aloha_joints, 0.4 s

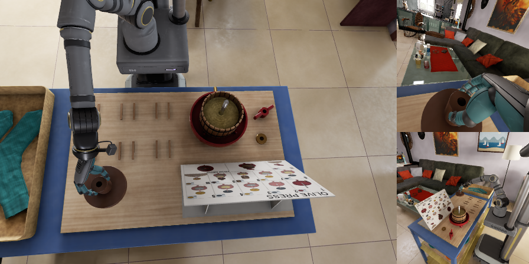R joints 38 35 34 87 -46 22 74, 646 -111 972, 33 33 -88, 71 -70 0, 37, tips 12 15 104, 19 64 105, 3 65 105. Torso joints 521. Base. Camera 725 112 1692, -30 11 -95, 8 99 9
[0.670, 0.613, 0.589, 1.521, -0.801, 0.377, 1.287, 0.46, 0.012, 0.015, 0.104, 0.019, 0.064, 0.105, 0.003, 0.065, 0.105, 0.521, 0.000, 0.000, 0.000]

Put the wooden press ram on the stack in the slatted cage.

[0.581, 0.272, 0.641, 1.783, -0.760, 0.466, 1.491, 0.28, 0.014, 0.035, 0.099, 0.018, 0.051, 0.103, 0.003, 0.056, 0.103, 0.521, 0.000, 0.000, 0.000]
